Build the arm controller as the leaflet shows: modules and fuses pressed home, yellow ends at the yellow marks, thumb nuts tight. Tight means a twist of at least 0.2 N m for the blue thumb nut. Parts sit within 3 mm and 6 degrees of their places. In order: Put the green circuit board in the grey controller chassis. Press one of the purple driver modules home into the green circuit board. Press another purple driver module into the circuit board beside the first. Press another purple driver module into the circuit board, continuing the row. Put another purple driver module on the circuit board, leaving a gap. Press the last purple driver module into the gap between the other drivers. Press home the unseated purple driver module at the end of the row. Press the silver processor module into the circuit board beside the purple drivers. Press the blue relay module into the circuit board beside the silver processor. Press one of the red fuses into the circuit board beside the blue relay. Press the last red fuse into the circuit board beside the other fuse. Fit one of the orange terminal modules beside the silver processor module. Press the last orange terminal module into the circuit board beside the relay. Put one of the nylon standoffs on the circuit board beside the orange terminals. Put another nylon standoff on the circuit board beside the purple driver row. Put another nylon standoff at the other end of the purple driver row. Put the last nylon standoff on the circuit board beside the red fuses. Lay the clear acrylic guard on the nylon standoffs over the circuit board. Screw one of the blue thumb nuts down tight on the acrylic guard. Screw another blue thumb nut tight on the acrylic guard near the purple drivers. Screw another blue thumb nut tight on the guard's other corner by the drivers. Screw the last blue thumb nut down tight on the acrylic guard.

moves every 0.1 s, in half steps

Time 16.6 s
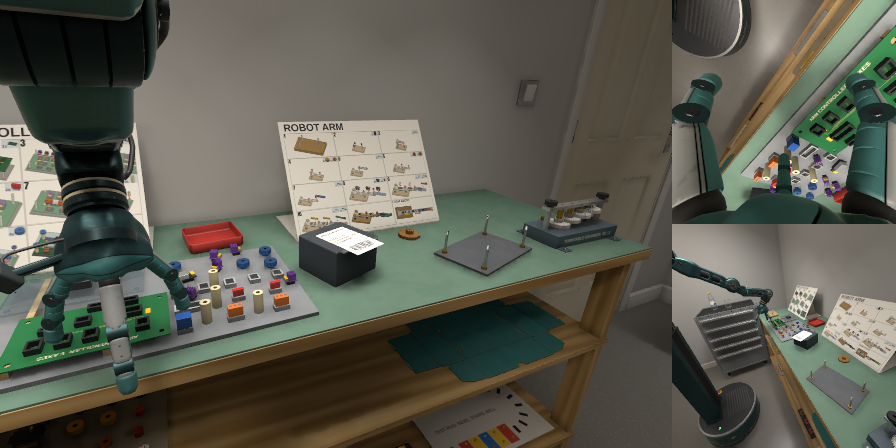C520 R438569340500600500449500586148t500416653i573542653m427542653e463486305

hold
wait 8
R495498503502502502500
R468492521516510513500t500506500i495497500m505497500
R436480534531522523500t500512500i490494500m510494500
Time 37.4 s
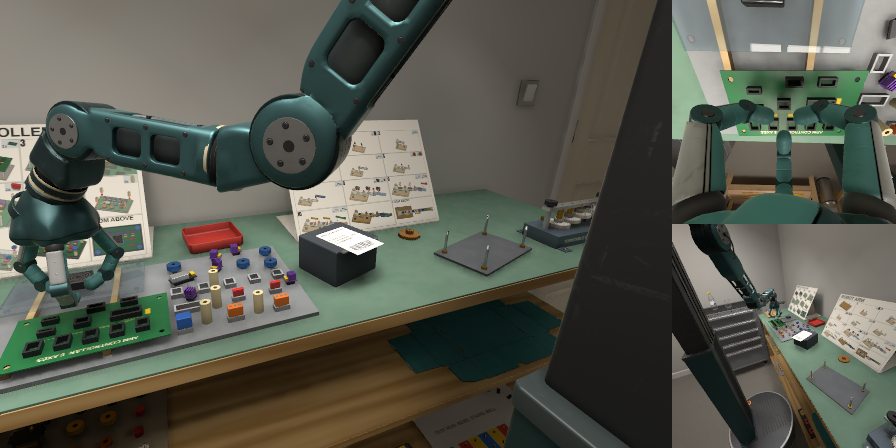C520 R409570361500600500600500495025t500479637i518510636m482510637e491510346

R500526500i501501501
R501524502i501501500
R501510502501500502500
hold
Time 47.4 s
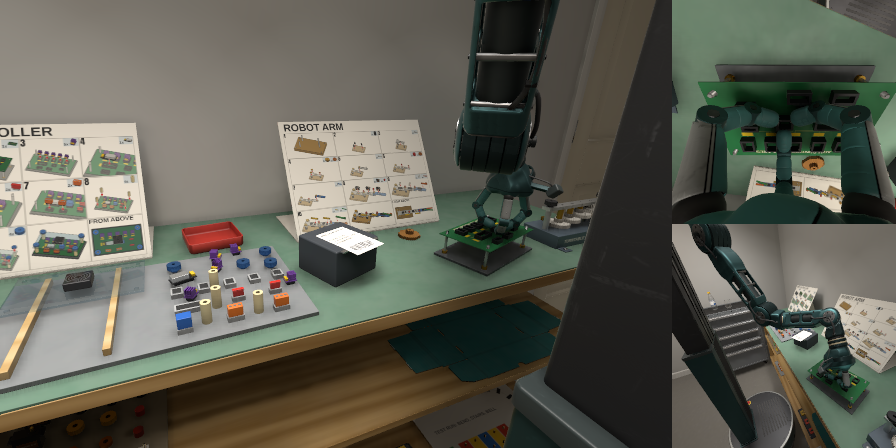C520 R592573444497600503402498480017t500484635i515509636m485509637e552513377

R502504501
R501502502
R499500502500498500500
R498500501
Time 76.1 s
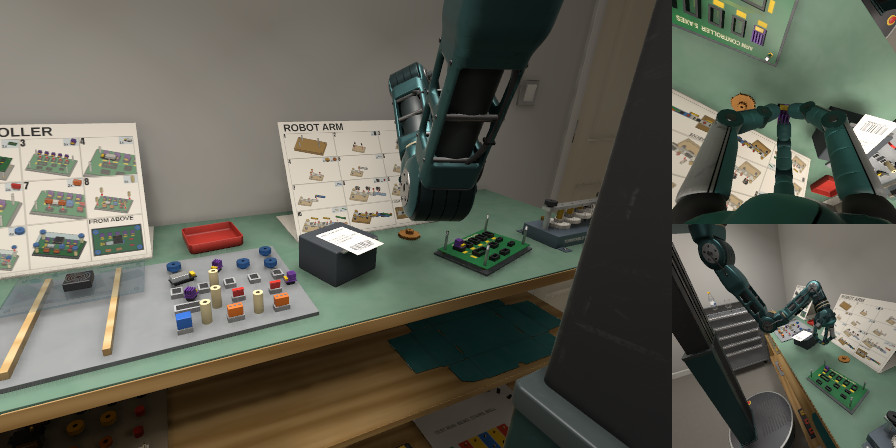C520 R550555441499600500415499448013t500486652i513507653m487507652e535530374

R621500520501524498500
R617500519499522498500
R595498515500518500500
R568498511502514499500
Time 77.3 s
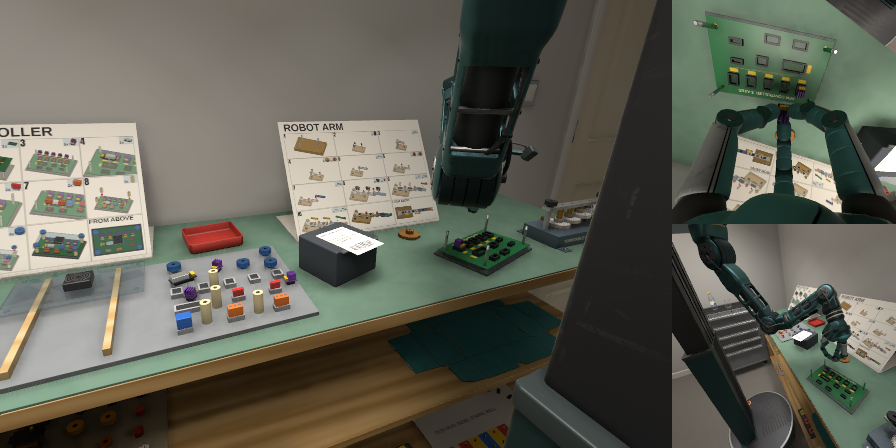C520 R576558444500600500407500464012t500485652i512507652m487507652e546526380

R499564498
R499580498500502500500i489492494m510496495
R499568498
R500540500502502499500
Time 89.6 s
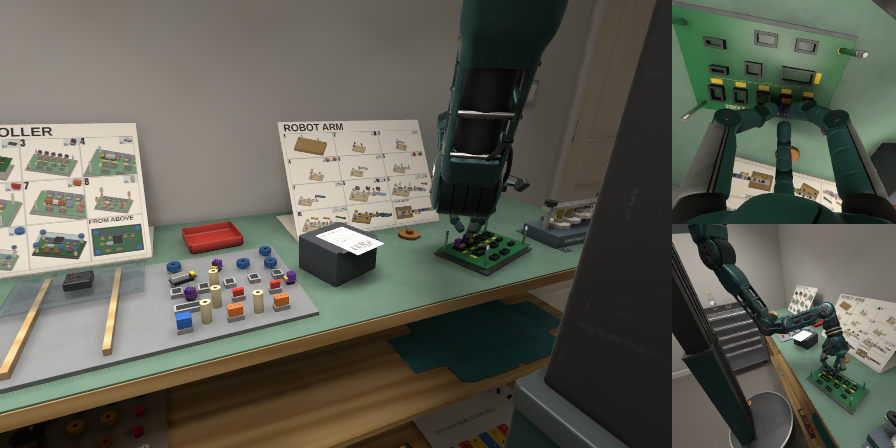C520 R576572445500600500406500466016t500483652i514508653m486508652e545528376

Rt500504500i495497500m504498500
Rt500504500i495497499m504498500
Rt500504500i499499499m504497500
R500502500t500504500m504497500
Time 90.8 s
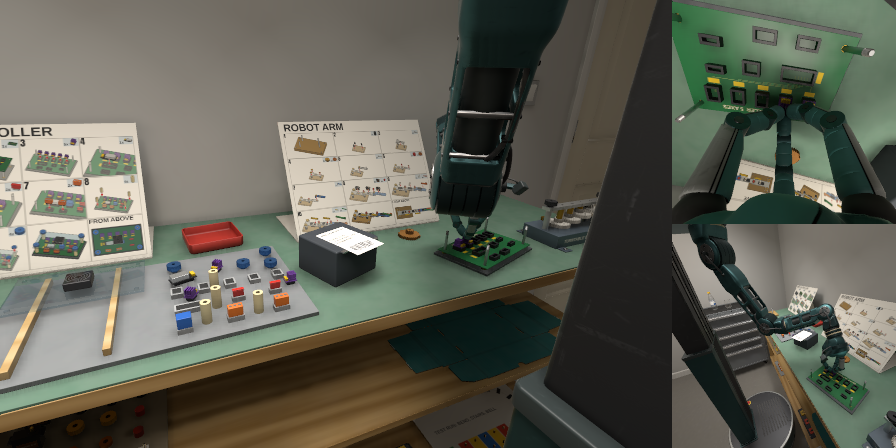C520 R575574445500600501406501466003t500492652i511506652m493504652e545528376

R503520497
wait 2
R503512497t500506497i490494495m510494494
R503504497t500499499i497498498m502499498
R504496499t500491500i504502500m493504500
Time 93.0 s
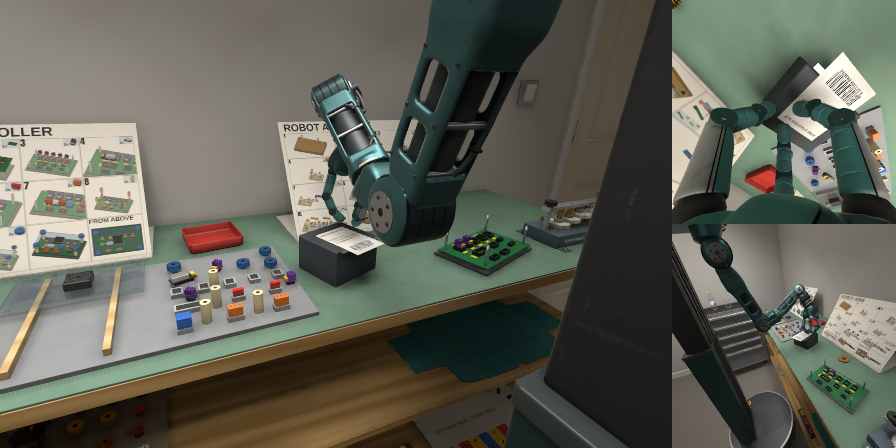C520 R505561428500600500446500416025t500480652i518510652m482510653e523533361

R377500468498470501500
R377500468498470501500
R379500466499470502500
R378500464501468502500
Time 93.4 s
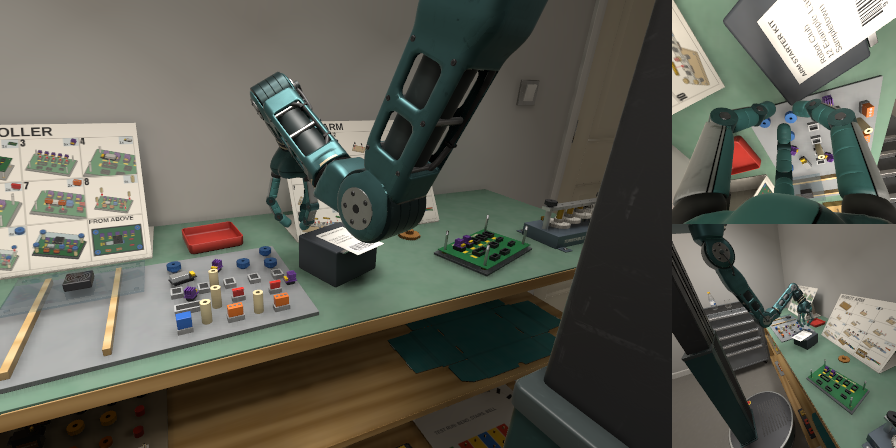C520 R478561421501600500467500406025t500480652i518510652m482510653e514531361

R378500464501470502500
R378500462499470502500
R382500463499470502500
R403500471501476502500
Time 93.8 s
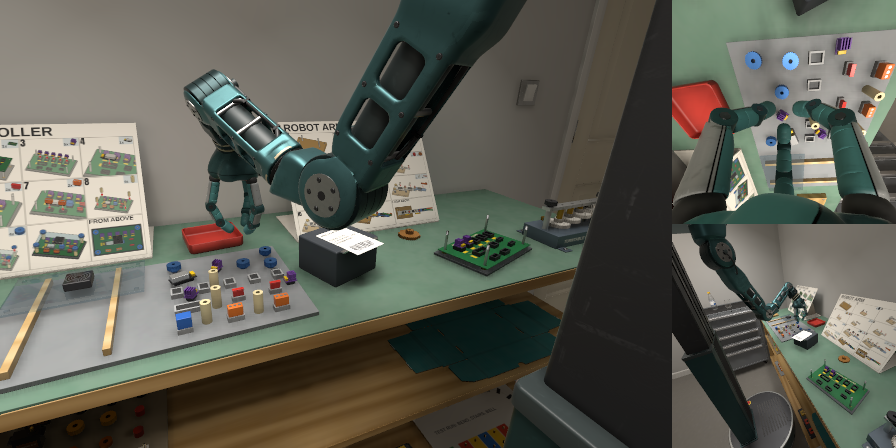C520 R452561413501600500489500401025t500480652i518510652m482510653e501526361

R433498479501484502500
R467498489
hold
hold
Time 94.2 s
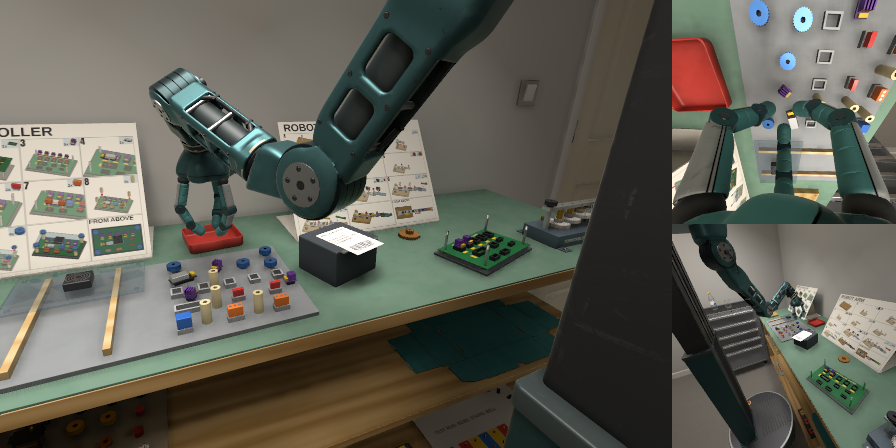C520 R443561410500600500496500400025t500480652i518510652m482510653e496524361

hold
R500500500
R500510500
R500524500
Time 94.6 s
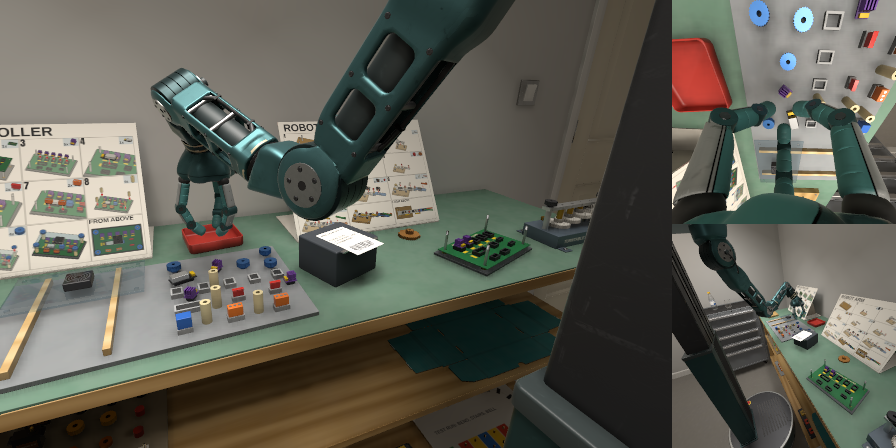C520 R443562410500600500496500400025t500480652i518510652m482510653e497524361

R502540499
R502556501
R501560502
R500550500
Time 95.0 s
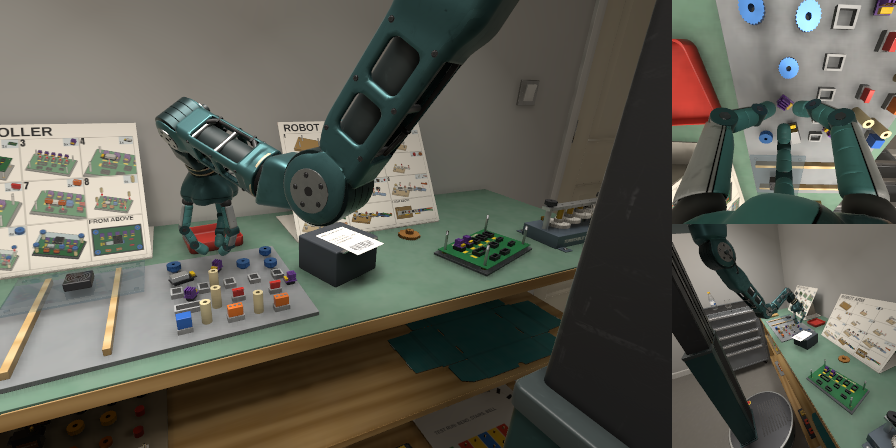C520 R443573410500600500496500400025t500480652i518510652m482510653e498525360

R500536500
R500526500
R500516500
hold
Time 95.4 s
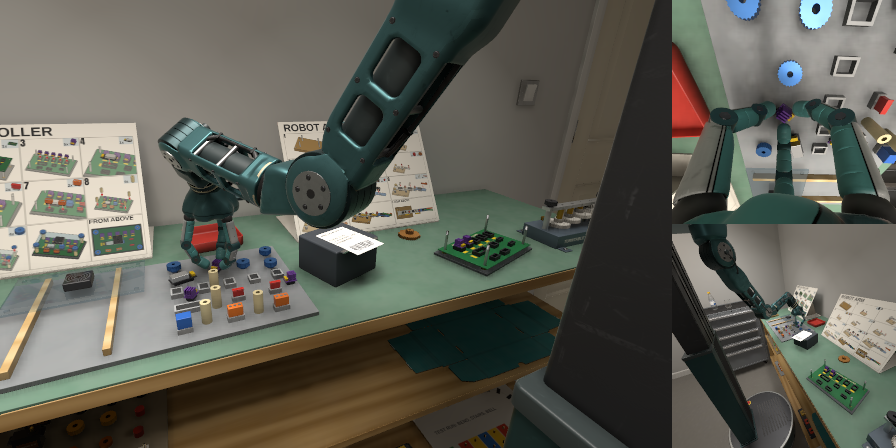C520 R443579410500600500496500400025t500480652i518510652m482510653e499526359

hold
hold
Rt500505500i496497500m504497500
R500500500500498500500
Rt500505500i495497500m505497500
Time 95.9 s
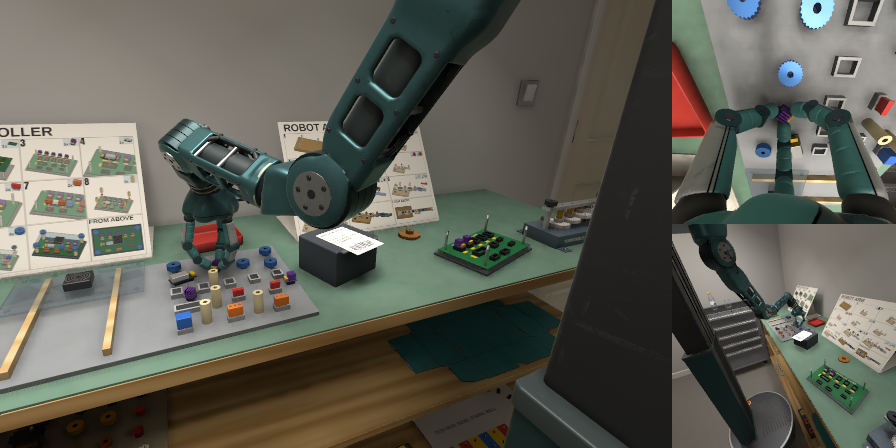C520 R443579410500600500497500400017t500484652i515509653m485509653e499526359

R500498500t500505500i495497500m505497500
Rt500505500i495497500m505497500
Rt500502499i497498498m503498498
Rt500504497i493496495m507496495
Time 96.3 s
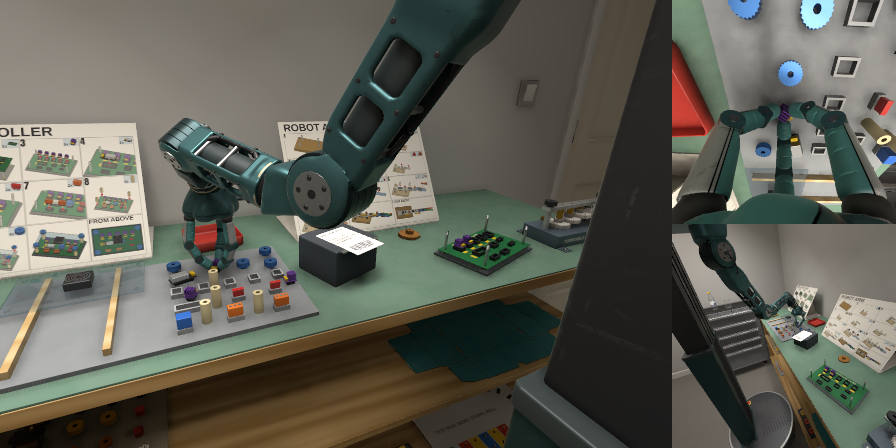C520 R443579410500600500497500400014t500486653i513508653m486508653e499526359

Rt500507495i489494492m511493492
Rt500508496m512493493
Ri490494495
Rm511494494
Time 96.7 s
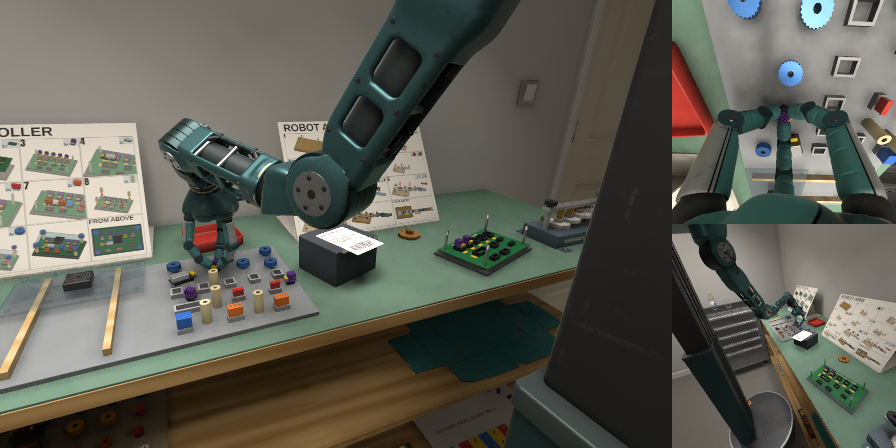C520 R443579410500600500497500400012t500486652i512507652m487508652e499526359

hold
R500496500
R500490500
R500480500
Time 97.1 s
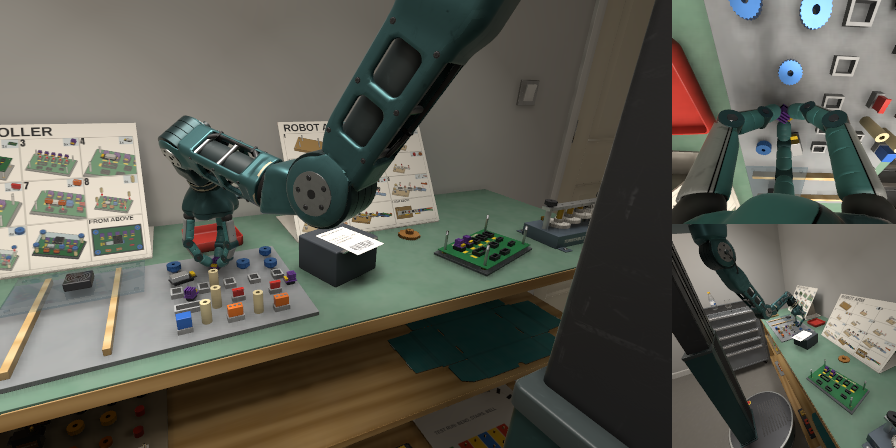C520 R443577410500600500497500400012t500487652i512507652m487508652e499526359

R500468500
R518452503500510500500
R546436507500530500500
R584440508499552498500
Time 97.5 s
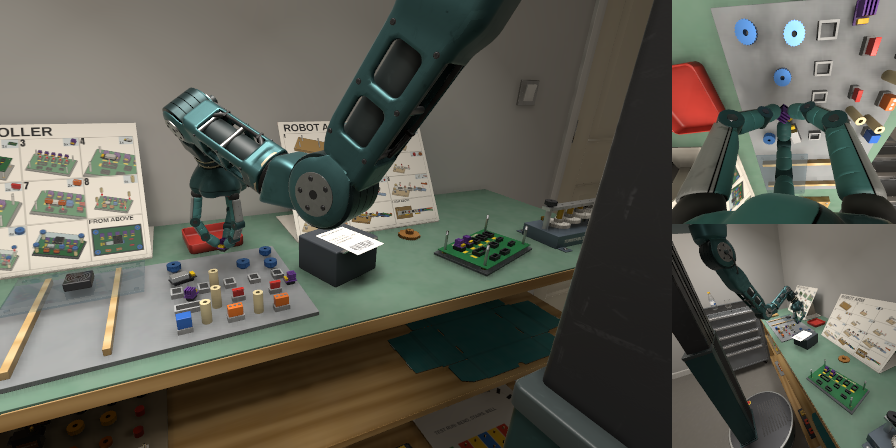C520 R449566411499600501482500402012t500487652i512507652m487508652e500526360

R617462508498574499500
R624484515502586506500
R606494524509590516500
R579498539515588529500
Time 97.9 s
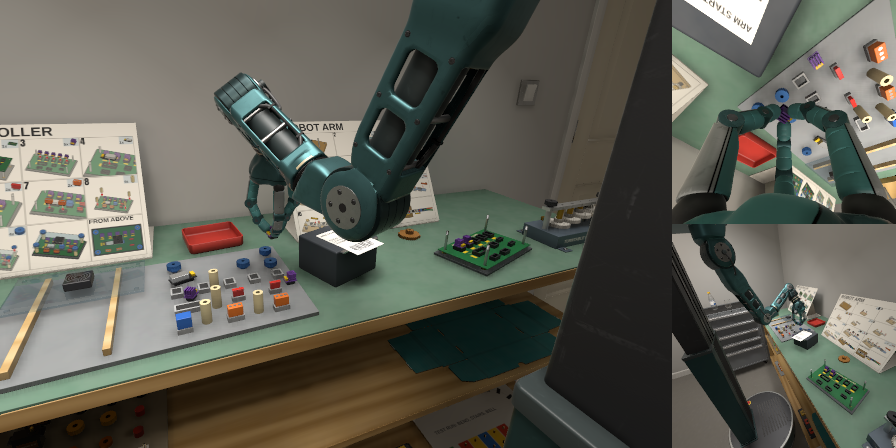C520 R473562415491599507428498431012t500487652i512507652m487508652e510530360

R554496555524586543500
R545492566527584548500
R550488566526584551500
R557486564522584552500
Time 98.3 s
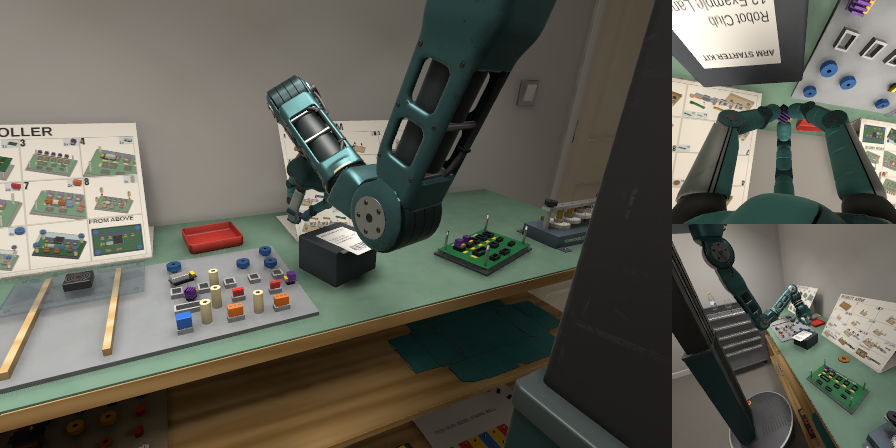C520 R483560430469587538405473484012t500487652i512507652m487508652e519533358

R565484562518582551500
R571484556515578548500
R578486549510576547500
R583488546506576548500
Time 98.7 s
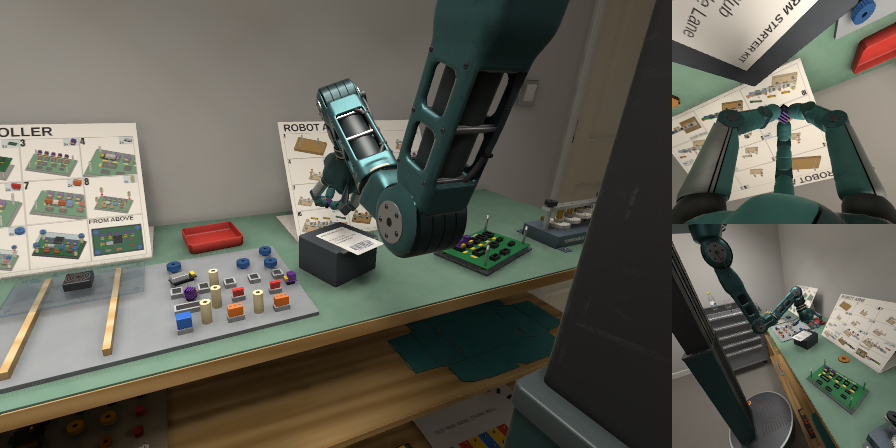C520 R499556442470571564427440532012t500487652i512507652m487508652e527535357

R586490543504574547500
R589494538501572544500
R590496533499570544500
R590498529496570543500
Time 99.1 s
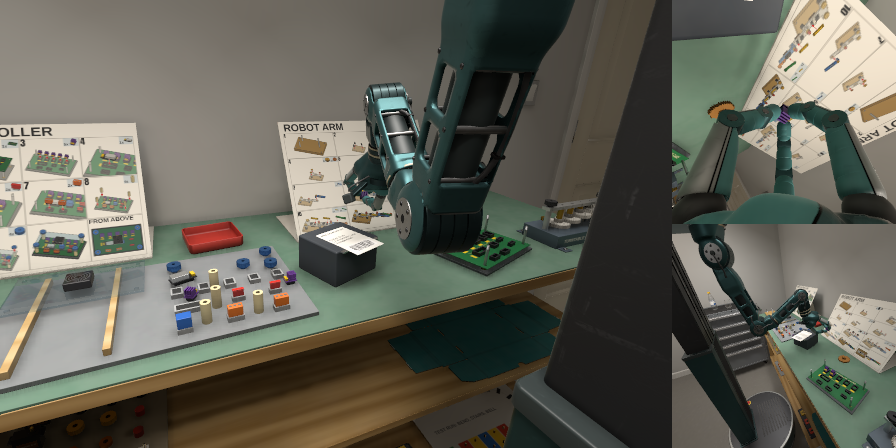C520 R519555450486563576476423559012t500487652i512507652m487508652e532535359

R590502527494570544500
R589504523493570544500
R587506517491570545500i489495495
R585508512486570544500i489495495
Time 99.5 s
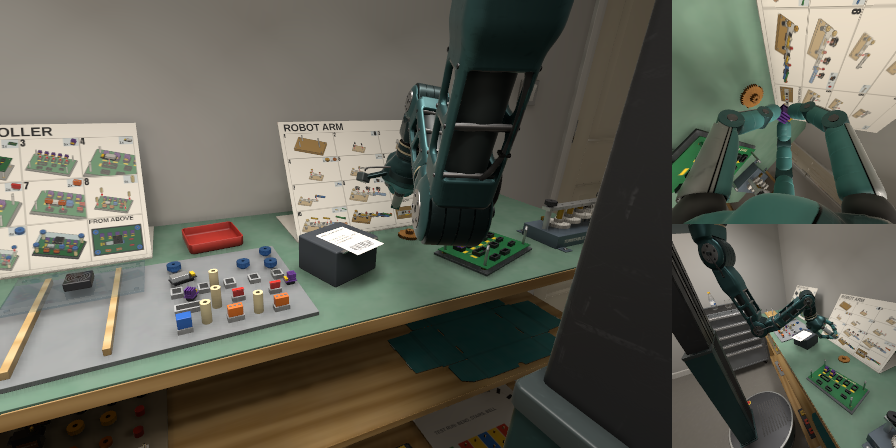C520 R538556455505567574535429561012t500487652i512507652m487508652e538534363

R581510507482570545500i489495495
R578512501479572546500i489495494
R574514494473576548500i489495494
R568516483467578548500i489496494
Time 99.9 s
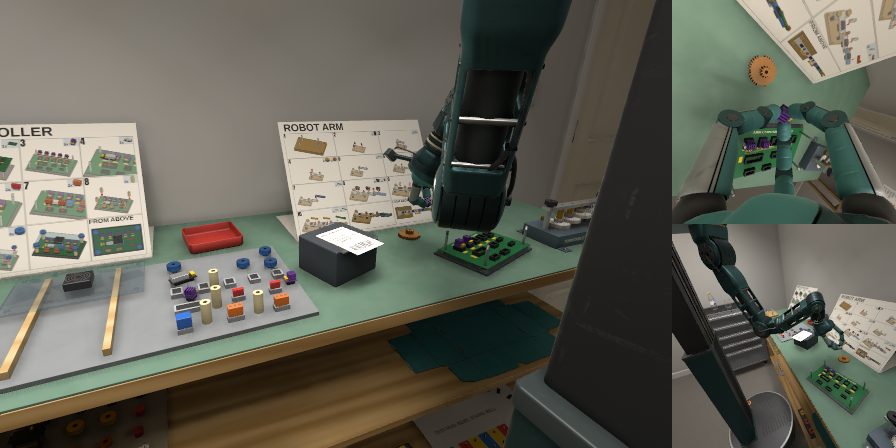C520 R555559454515583554584460537012t500487652i512507652m487508652e545531370

R561516475462580545500i489496495
R553514467455580543500i489496495
R547510461450580540500i489496495
R552506472454582535500i489496495
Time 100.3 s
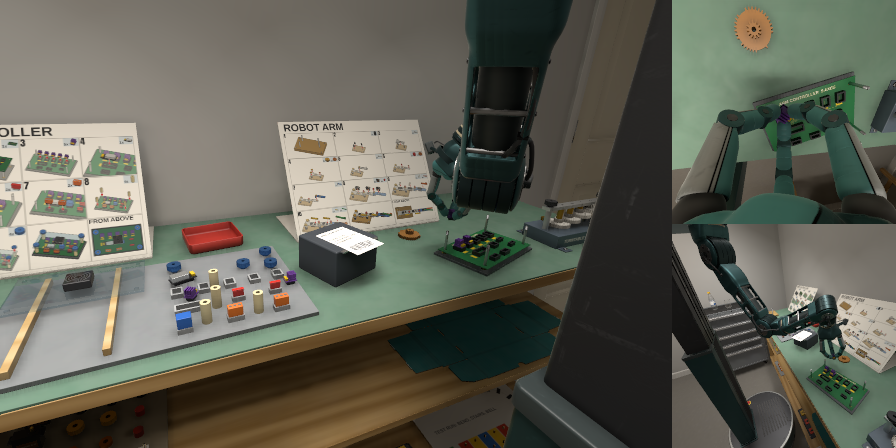C520 R567562446507599515599495487012t500487652i512507652m487508652e553526377

R564502497466584525500i489496494
R570500518477576515500i489496494
R566500530492560507500i489496494
R547500525500538500500i489496495
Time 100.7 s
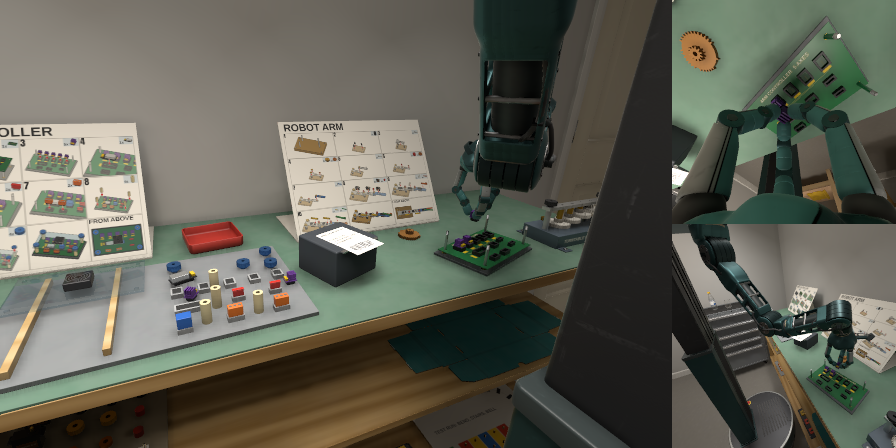C520 R581563449499600499580500440012t500487652i512507652m487508652e562520383

R521498513501516498500i489496495
Ri489496495
Ri489496495
Ri489496495
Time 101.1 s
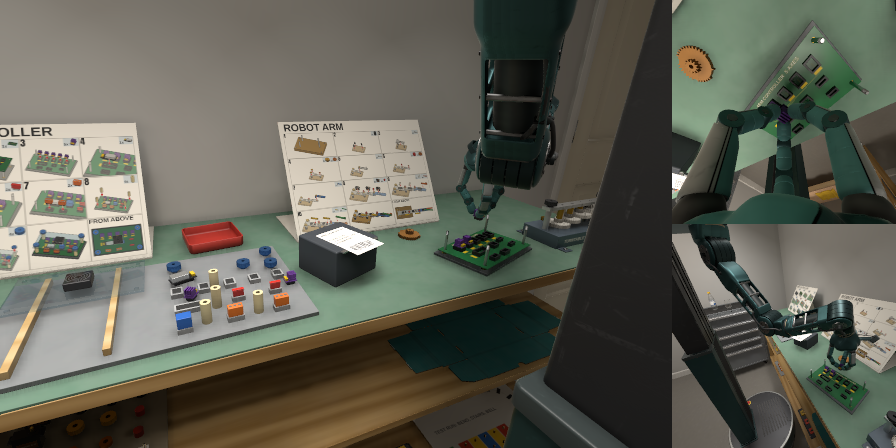C520 R582562450500600500578500437012t500487652i512507652m487508652e563519384

Ri489496495
R500506500i489496495
R499530498i489496495
R499554498i489496494
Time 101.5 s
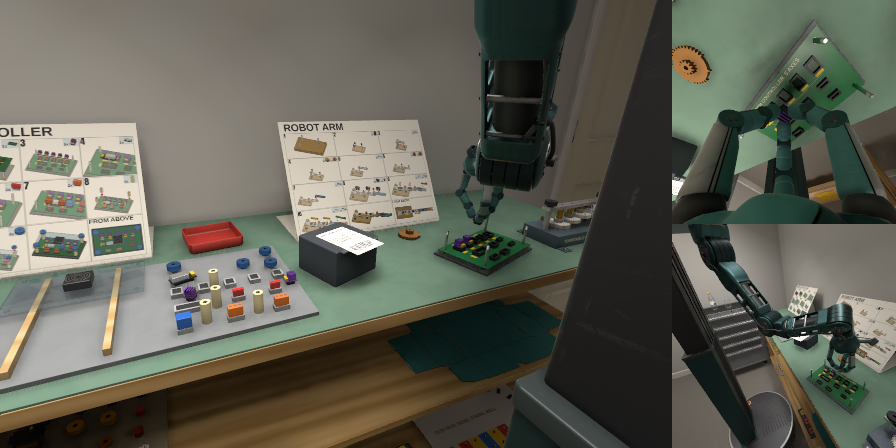C520 R582567450500600500578499437012t500487652i512507652m487508652e563520383

R499552498501502502500i489496494
R500534500i489496494
R500516500i489496495
Ri489496495
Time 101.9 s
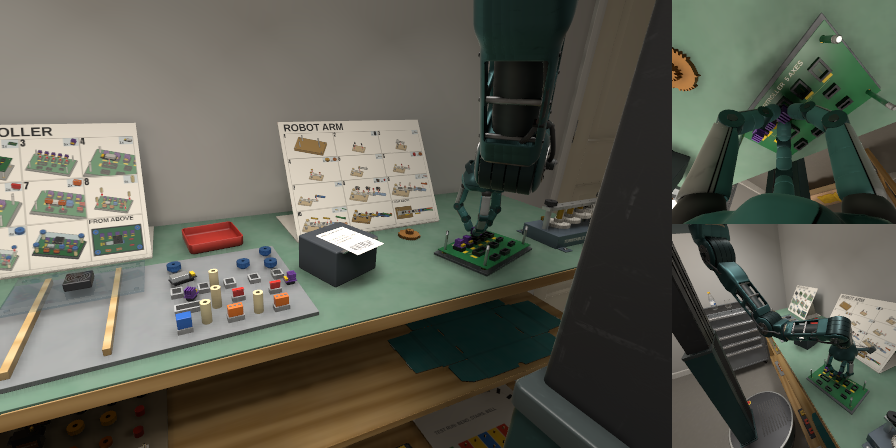C520 R582573450499600500577500437012t500487652i512507652m487508652e563521382

Ri489496495
Ri489496495
Ri489496495
R500502500i489496495
R501506502499498498500i489496495
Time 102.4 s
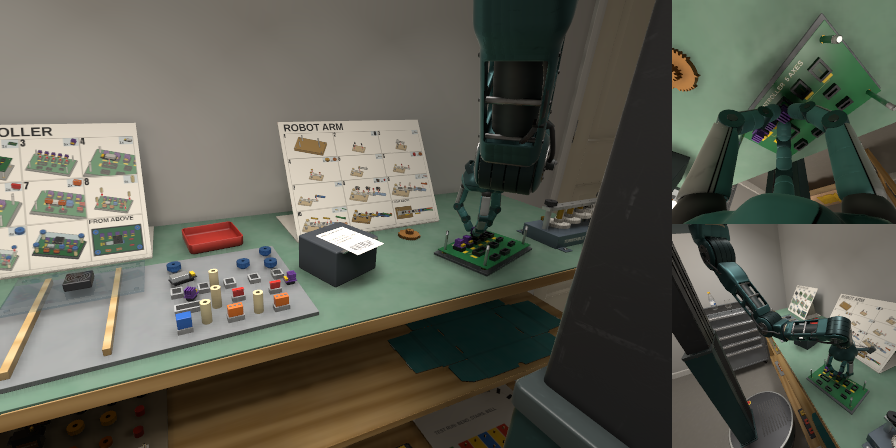C520 R582574450500600500578500437012t500487652i512507652m487508652e563521382

R500508500i489496495
R498508501i489496495
R498510501i489496495
R499510502i489497495
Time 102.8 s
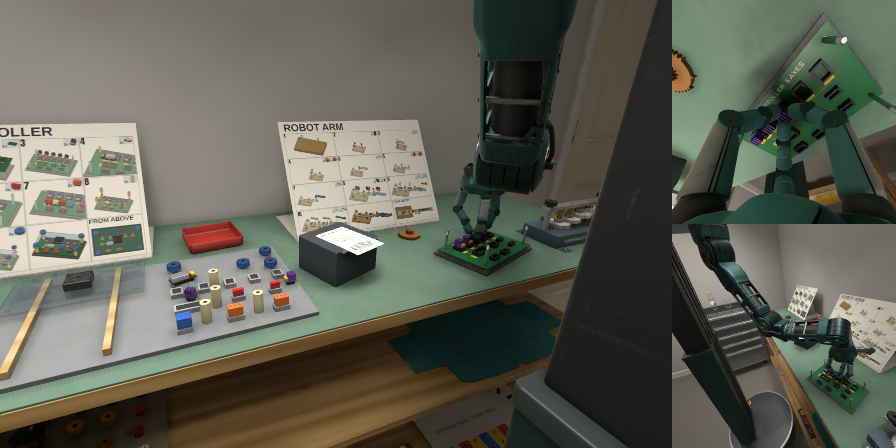C520 R582575450501600500578499437012t500487652i512507652m487508652e562521382

R499514504i489497494
R499516504i489497495
Ri489497495
R499514504i490497496
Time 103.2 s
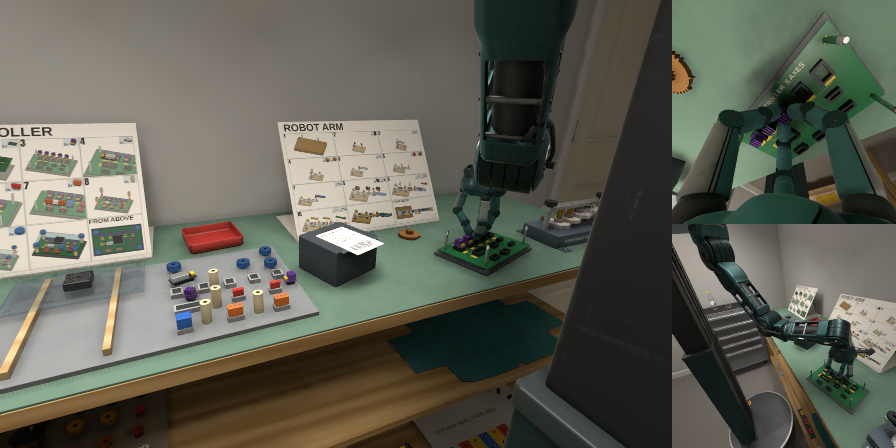C520 R582576450501600500578499437012t500487651i512507651m486508652e563520382

Ri490497496
Rt499506497i490497496
Ri490498495
R500510506i490498495
R499510509i489498496
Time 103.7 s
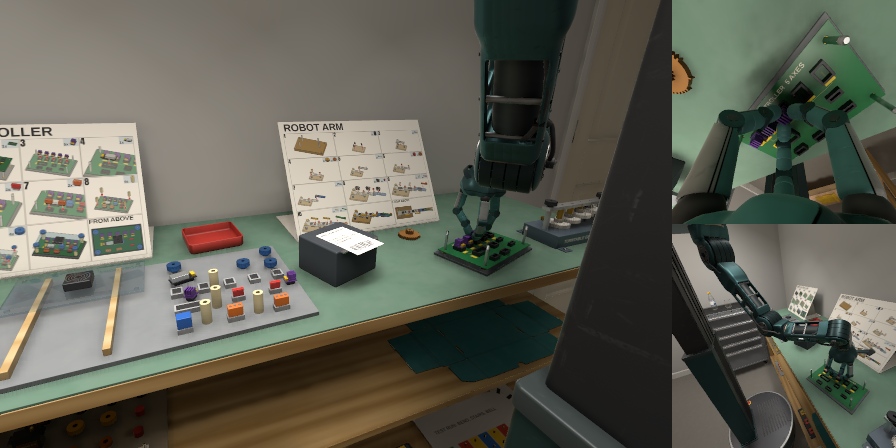C520 R582576450501600500578499437011t500488651i512507651m486508652e563520382

R499512509t499505498i490498496
R500514506t499505498i490498496
R500518506t499505498i490498496
R500522506t499505498i490498496
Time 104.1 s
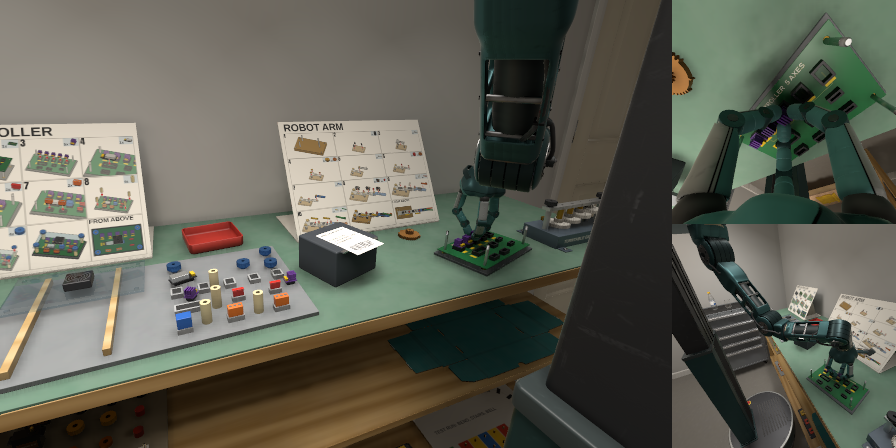C520 R582576450501600500578499437011t500488651i511507651m486508651e563520383

R500524506t500506497i491495495
R500524508
R500526506
R499526504
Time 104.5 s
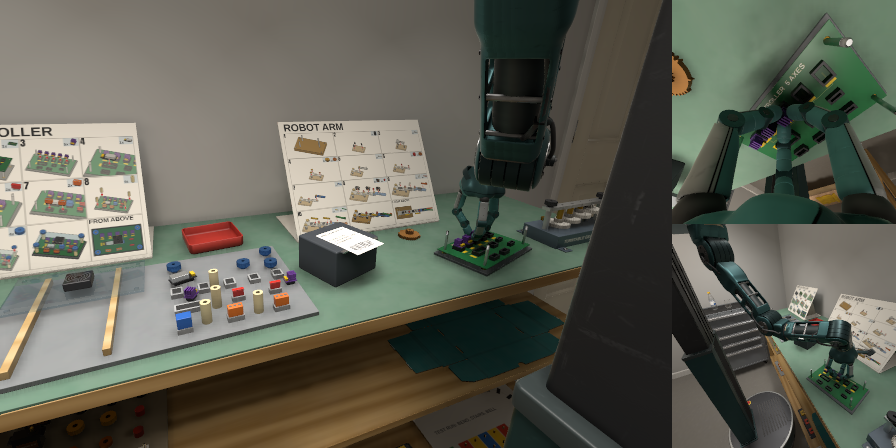C520 R582576450501600500578499437011t500488651i511506651m485508651e563520383

hold
R502524506
R501520504
R501514502
R501508502
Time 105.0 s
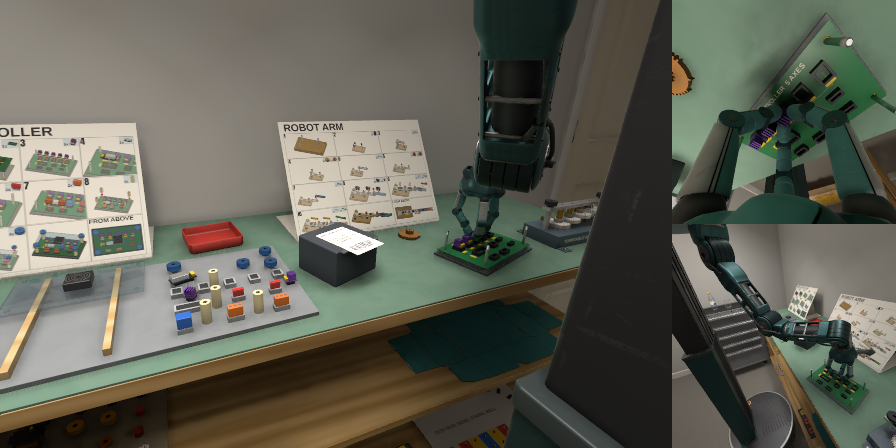C520 R582576450501600500578499437011t500488651i511506651m486508651e563520383

R502502499
R501498498
R501498498
R502498499
hold
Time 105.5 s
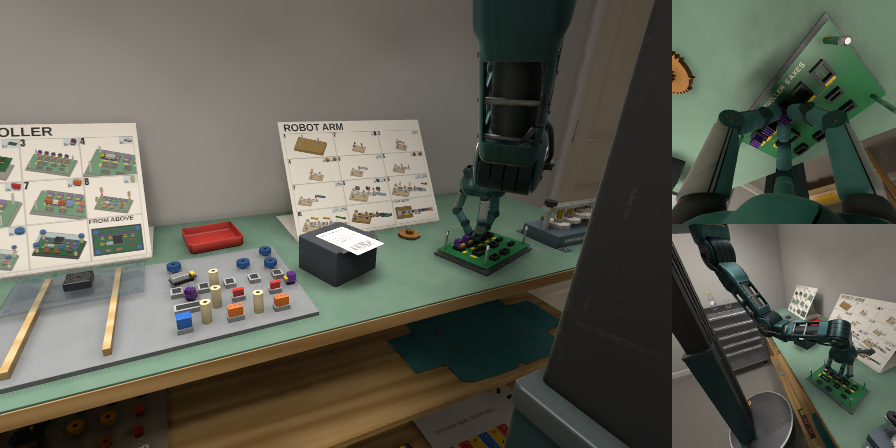C520 R582576450500600499578499438012t500488651i511507651m486508652e562521382

R500498500
hold
Rt500504498i493496496m510494495
R500502500t500501500i498499499m503498499
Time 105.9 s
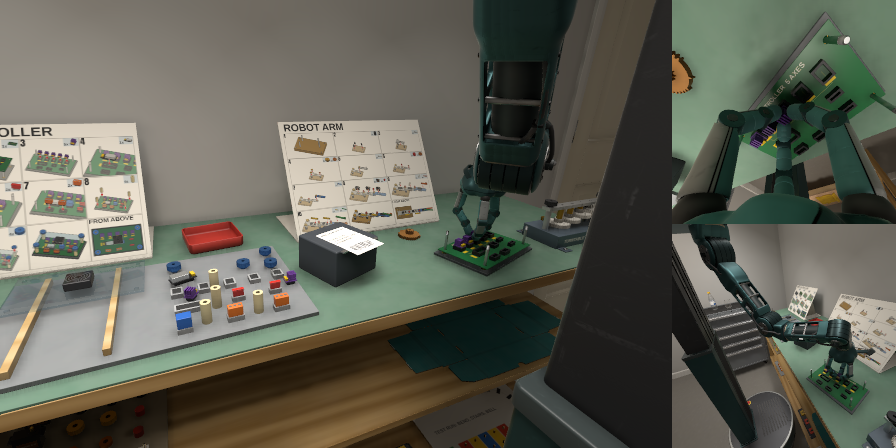C520 R582576450500600500578499437012t500488651i512507651m486508652e562521382

R500506500t500499500i501500500m499500500
Rt500499500i501501500m499501500
Rt500498500i502501500m498501500
Rt500498500i502501500m498501500
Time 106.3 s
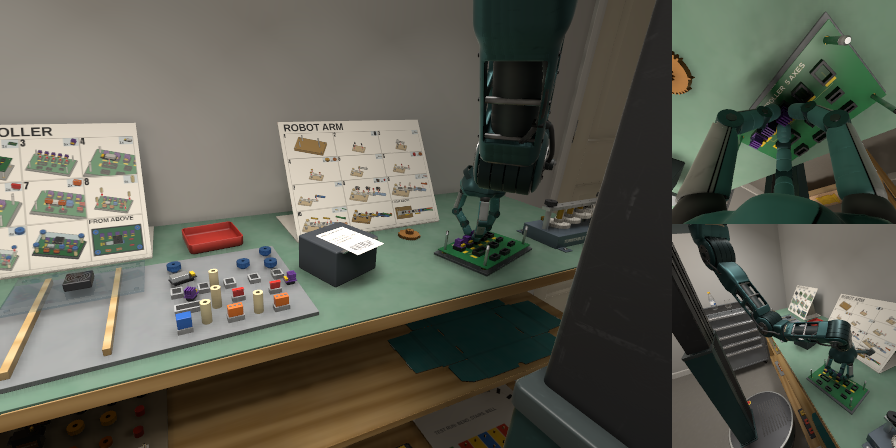C520 R582576450500600500578500437015t500486651i513508652m484509653e562521382

R500500500t500497500i503502500m497502500
R500492500t500497500m498501500
R500484500t500496501i503502501m499500500
R500478500
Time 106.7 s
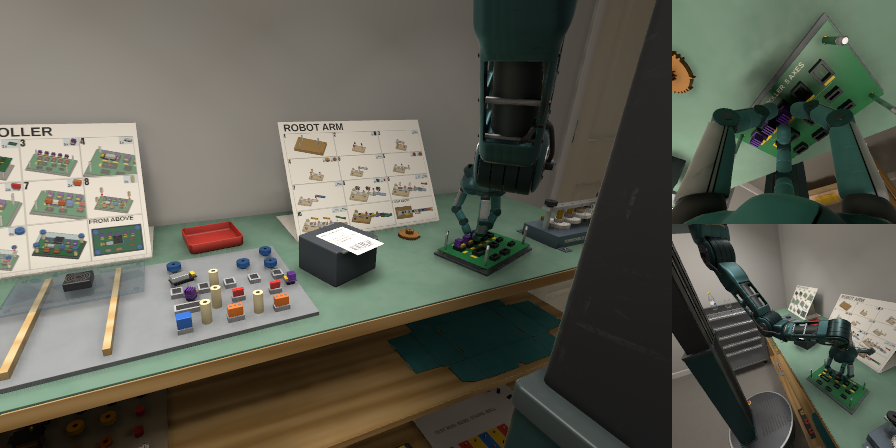C520 R582575450501600500578499437022t500482652i516509652m481511653e562521382

R500478500t500497501
hold
hold
hold
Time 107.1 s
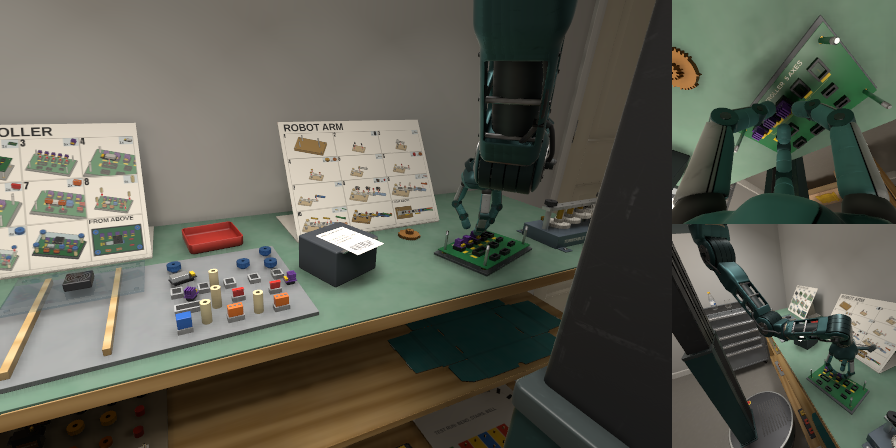C520 R582572450500600500578499437025t500480653i517510652m482511653e563520382

Rt500505500i496498500m504497500
R498498501
Rt500505500i496497500m505497500
R500500500t500505500i496497500m505497500
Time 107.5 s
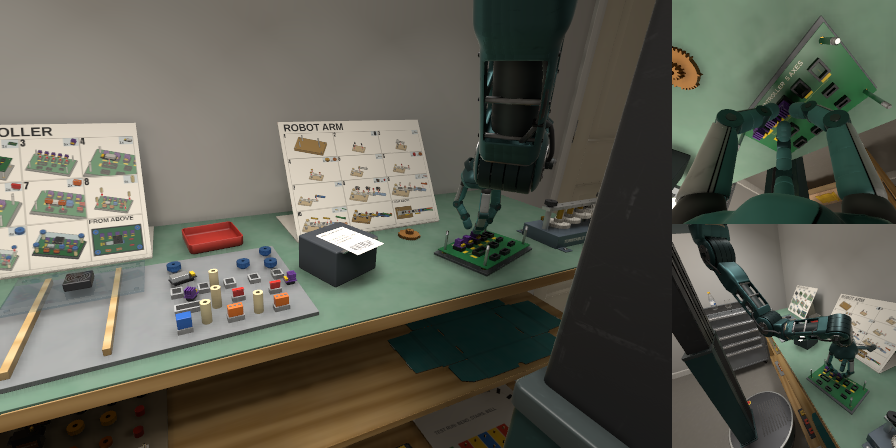C520 R582572450500600500578499437016t500484653i514508652m485508653e563520382

Rt500505500i496497500m505497500
R500502500t500505500i495497500m505497500
R500504500t500505500i495497500m505497500
R500508500t500505500i495497500m505497500
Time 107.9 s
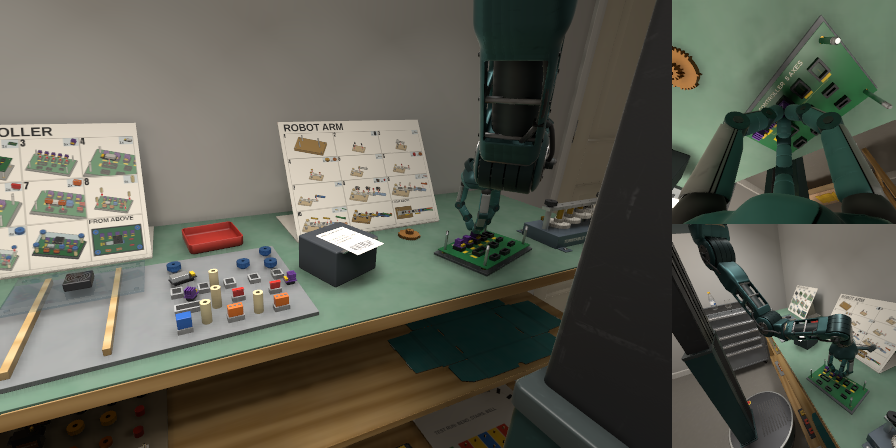C520 R582572450500600500578499437003t500491653i508505653m491505653e563520382

R500512500t500505500i495497500m505497500
R501518502t500502499i497498498m503498498
R501524502t500504497i493496495m507496495
R501528502t500507495i489494492m511494493
